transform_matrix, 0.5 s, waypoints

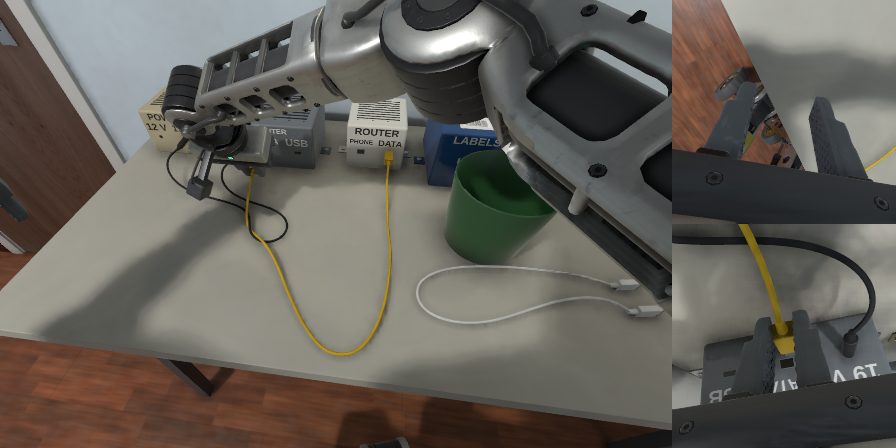R 589 63 841, 50 -15 -86, 28 96 0, 15. L 380 301 963, 0 0 -100, 62 -78 0, 42. Base. Head -9 47. Camera 118 -12 1187, 67 -11 -74, -16 -99 0
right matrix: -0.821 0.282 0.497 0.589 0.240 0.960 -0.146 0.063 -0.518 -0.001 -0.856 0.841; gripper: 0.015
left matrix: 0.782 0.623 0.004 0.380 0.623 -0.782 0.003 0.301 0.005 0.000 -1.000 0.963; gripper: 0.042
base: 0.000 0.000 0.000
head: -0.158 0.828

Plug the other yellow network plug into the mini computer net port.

right matrix: -0.814 0.282 0.507 0.612 0.240 0.959 -0.149 0.046 -0.529 0.001 -0.849 0.840; gripper: 0.000
left matrix: 0.782 0.623 0.004 0.380 0.623 -0.782 0.004 0.300 0.005 0.000 -1.000 0.963
head: -0.157 0.826
